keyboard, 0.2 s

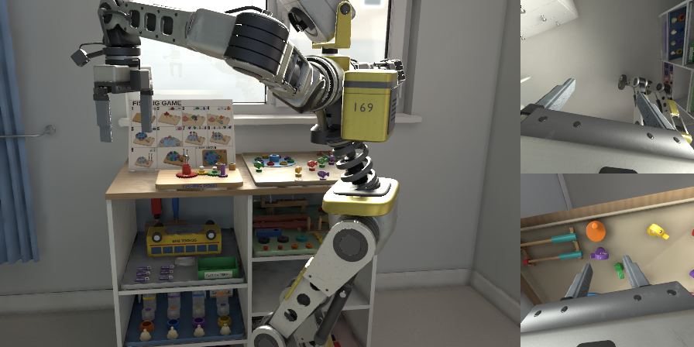R 304 343 1859, 0 100 0, 21 0 -98, 56. L -249 137 865, 0 100 0, 37 0 93, 110. Base. Camera 1197, 0 24 97, 100 -1 0

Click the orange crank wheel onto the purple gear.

R> d31 f12 w16 e5
